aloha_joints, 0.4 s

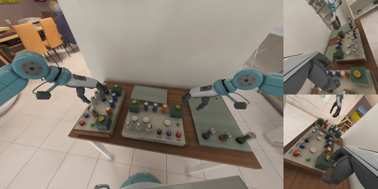R joints 118 81 -121 121 103 -46 -25, 408 -291 159, -1 -1 -100, 55 84 -1, 43, tips 15 18 125, 21 76 125, 4 76 126. L joints 70 53 -53 113 88 -73 -11, 460 175 215, 1 0 -100, -43 90 0, 45, tips 15 -17 124, 21 -77 125, 4 -77 125. Torso joints 315. Base. Head -6 47. Camera 145 -9 551, 68 -7 -73, -11 -99 0
[1.220, 0.932, -0.919, 1.981, 1.528, -1.282, -0.193, 0.46, 0.015, -0.017, 0.124, 0.021, -0.077, 0.125, 0.004, -0.077, 0.125, 2.061, 1.414, -2.115, 2.103, 1.796, -0.798, -0.441, 0.45, 0.015, 0.018, 0.125, 0.021, 0.076, 0.125, 0.004, 0.076, 0.126, 0.315, 0.000, 0.000, 0.000, -0.108, 0.812]

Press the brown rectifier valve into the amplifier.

[1.220, 0.932, -0.920, 1.981, 1.528, -1.282, -0.192, 0.47, 0.016, -0.017, 0.124, 0.021, -0.077, 0.125, 0.004, -0.077, 0.125, 2.014, 1.473, -2.071, 1.946, 2.086, -1.011, -1.038, 0.45, 0.015, 0.018, 0.125, 0.021, 0.075, 0.125, 0.004, 0.076, 0.126, 0.315, 0.000, 0.000, 0.000, -0.108, 0.812]
